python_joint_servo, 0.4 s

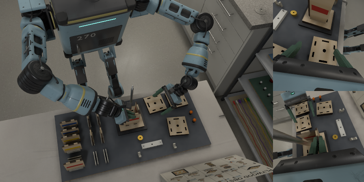R joints 120 13 -132 93 -37 10 -51, 492 52 142, 8 68 -73, 99 -12 -1, 5. L joints 92 58 -107 92 -47 42 -91, 442 233 64, -3 -70 -71, -100 4 0, 110. Torso joints 447. Base. Camera 984 -207 1250, -47 25 -84, 38 92 7
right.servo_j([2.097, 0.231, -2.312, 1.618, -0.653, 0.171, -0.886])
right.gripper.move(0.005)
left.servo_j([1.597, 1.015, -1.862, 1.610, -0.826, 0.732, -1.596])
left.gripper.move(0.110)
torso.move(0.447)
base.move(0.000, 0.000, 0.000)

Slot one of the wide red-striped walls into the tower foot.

right.servo_j([2.071, 0.229, -2.311, 1.603, -0.661, 0.166, -0.896])
right.gripper.move(0.000)
